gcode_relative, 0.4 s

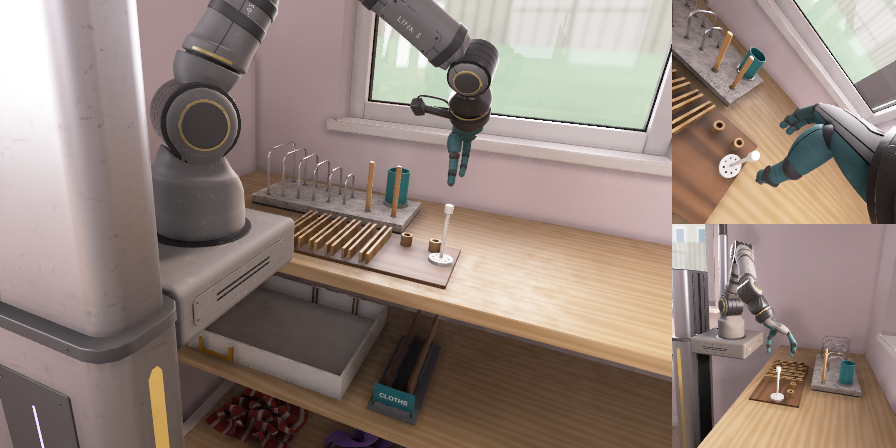R 387 -314 185, 0 0 -100, 100 1 0, 66, tips 13 0 105, 20 78 105, 5 78 105. Base. Camera -440 -418 388, 86 35 -37, 40 -92 6

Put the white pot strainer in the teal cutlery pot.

G91 G1 X-0.6 Y1.3 Z-47.2 A0.0 B0.0 C0.0 S35.5
M100 (thumb) 0.1 13.2 0.1
M100 (index) 0.0 -8.9 0.1
M100 (middle) 0.0 -8.7 0.1
